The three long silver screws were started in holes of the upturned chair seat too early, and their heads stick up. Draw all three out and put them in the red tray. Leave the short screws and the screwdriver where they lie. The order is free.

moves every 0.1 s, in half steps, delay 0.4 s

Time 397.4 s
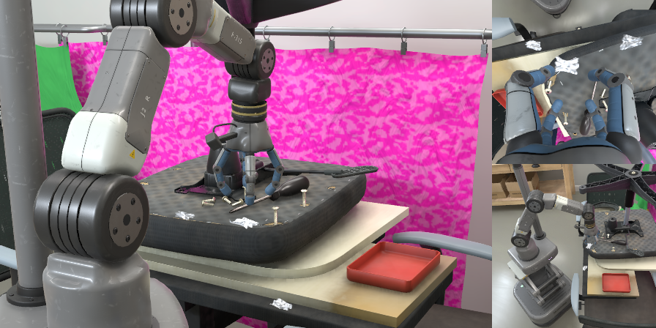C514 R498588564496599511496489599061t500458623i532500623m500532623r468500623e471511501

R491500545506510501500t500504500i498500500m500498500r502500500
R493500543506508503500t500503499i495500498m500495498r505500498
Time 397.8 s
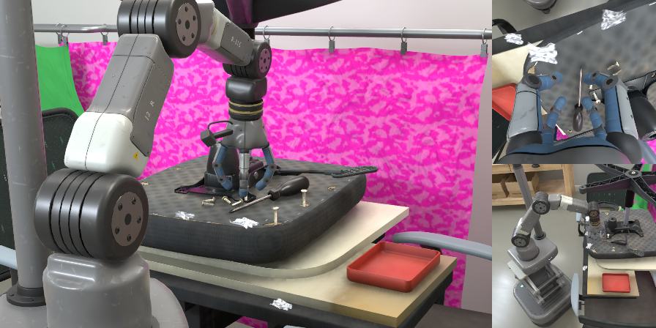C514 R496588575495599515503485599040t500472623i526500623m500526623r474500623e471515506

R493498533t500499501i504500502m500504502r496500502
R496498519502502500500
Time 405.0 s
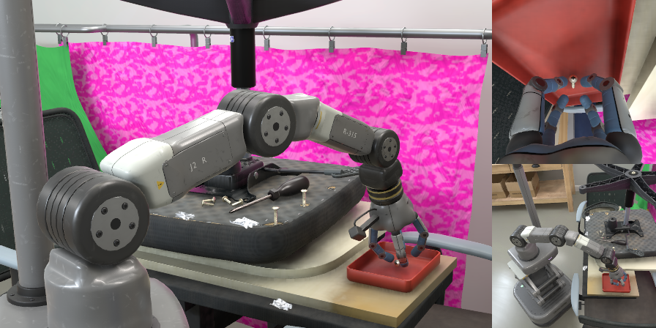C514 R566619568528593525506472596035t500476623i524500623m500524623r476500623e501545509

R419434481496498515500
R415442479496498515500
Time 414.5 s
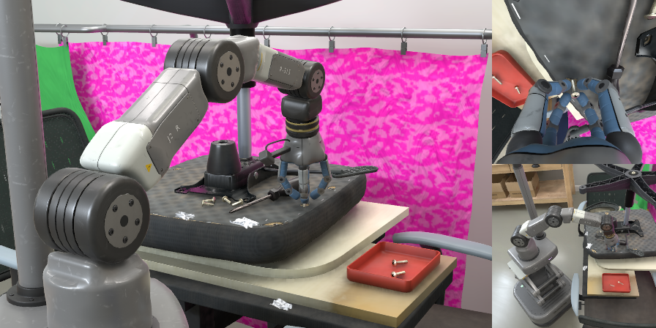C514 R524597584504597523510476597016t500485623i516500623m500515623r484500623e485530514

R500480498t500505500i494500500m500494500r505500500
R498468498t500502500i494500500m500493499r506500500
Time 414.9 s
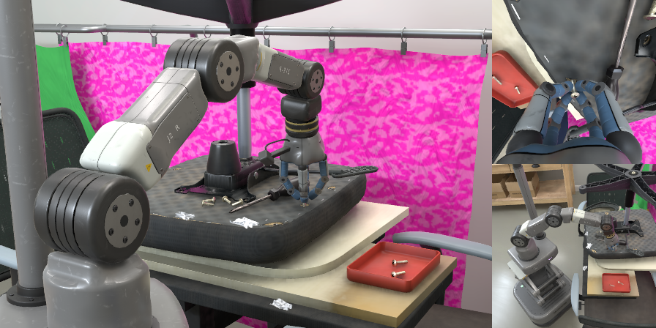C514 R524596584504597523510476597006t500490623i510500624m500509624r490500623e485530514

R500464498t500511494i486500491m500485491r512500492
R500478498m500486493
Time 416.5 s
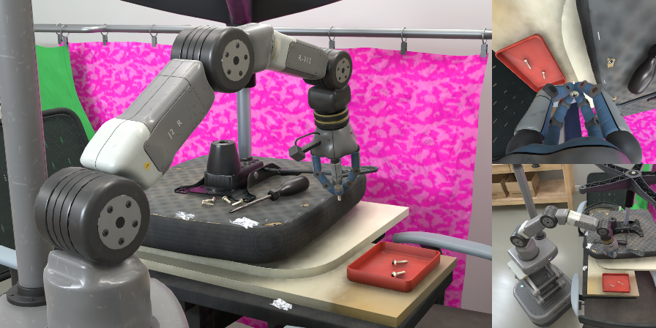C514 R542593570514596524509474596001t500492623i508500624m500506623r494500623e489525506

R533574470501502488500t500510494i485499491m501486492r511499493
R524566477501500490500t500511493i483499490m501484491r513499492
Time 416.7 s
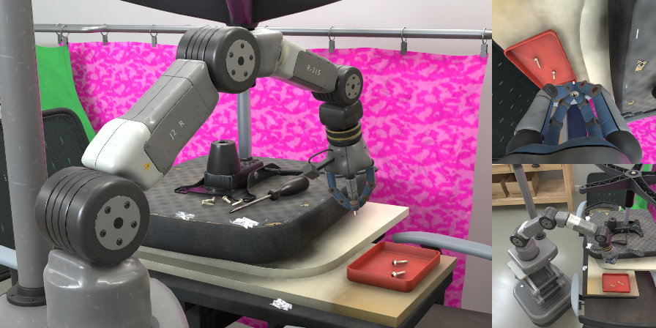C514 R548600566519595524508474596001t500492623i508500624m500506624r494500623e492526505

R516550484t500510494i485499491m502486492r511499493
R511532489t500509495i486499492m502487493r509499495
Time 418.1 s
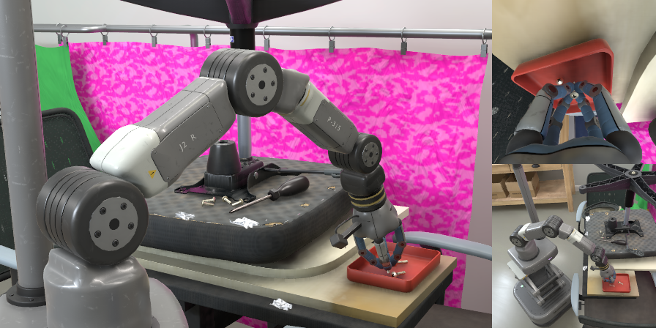C514 R558621558528593525507472596004t500491623i510500624m500508624r492500623e498534505

R498450498t500497500i504500500m500505500r495500500
R493424493t500488500i512500500m500513500r487500500
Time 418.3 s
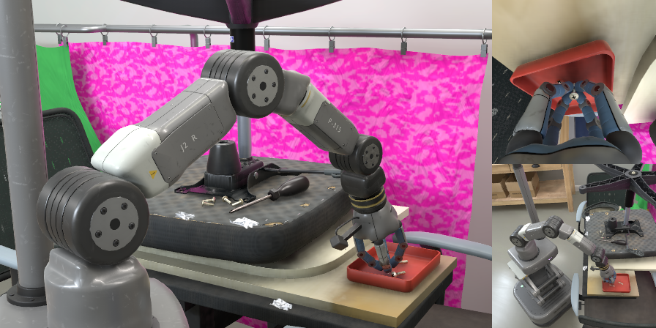C514 R558622558528593525507473596013t500486623i514500623m500513624r488500623e498534505

R487404489t500486500i515500500m500515500r485500500
R480404484
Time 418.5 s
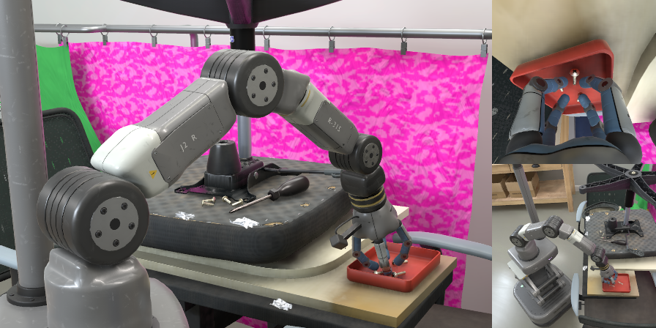C514 R558620558528593525507472596034t500476623i524500623m500523623r477500623e498533505

R478416480
R480436482i503500500
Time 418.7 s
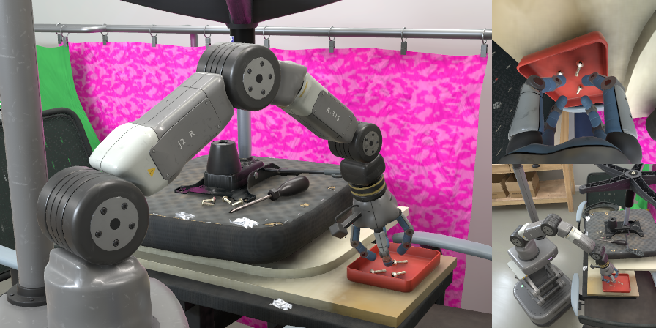C514 R558612558528593525507472596039t500473623i526500623m500526623r474500623e496529503

R484454486
R491476491
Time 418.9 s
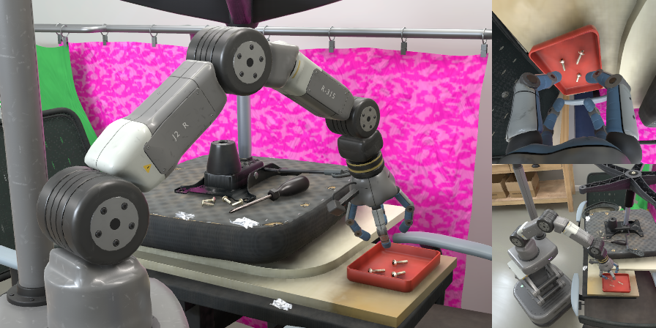C514 R556601556528593525507472596060t500463623i536500623m500536623r464500623e492523500

hold
hold
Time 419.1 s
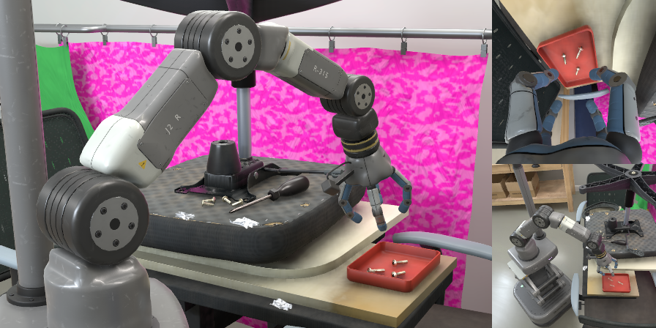C514 R554594555528593525506472596064t500461623i539500623m500539623r462500623e489519497

hold
hold
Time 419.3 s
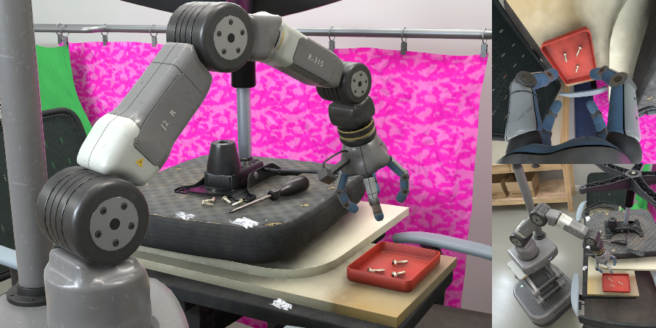C514 R553591554528593525507472596065t500461623i539500623m500539623r461500623e488517496

hold
hold
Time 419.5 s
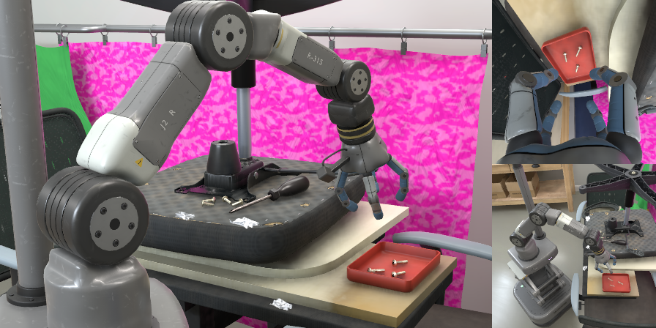C514 R553591554528593525507472596065t500461623i539500623m500539623r461500623e488517496

hold
hold
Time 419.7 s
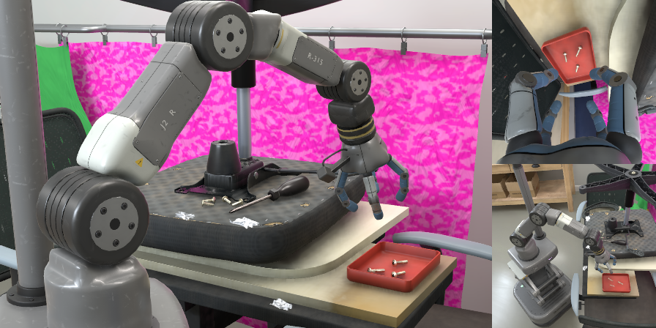C514 R553591554528593525507472596065t500461623i539500623m500539623r461500623e488517496

hold
hold
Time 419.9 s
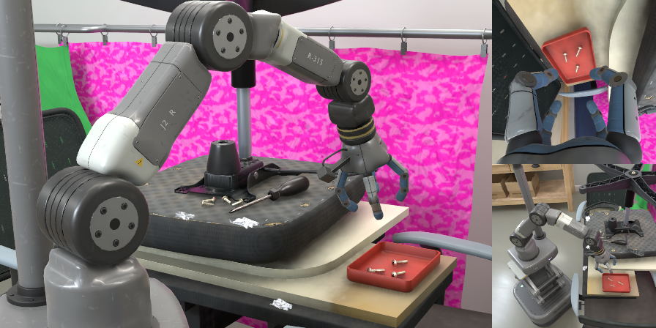C514 R553591554528593525507472596065t500461623i539500623m500539623r461500623e488517496

hold
hold
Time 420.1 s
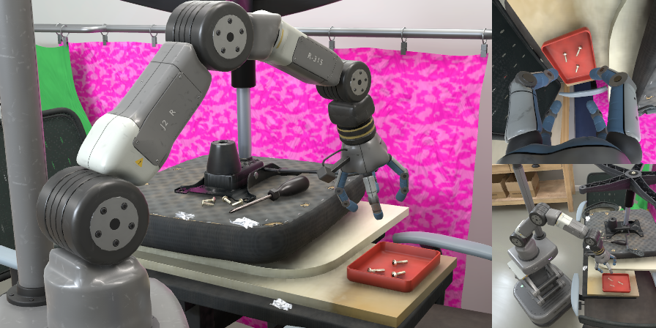C514 R553591554528593525507472596065t500461623i539500623m500539623r461500623e488517496

done
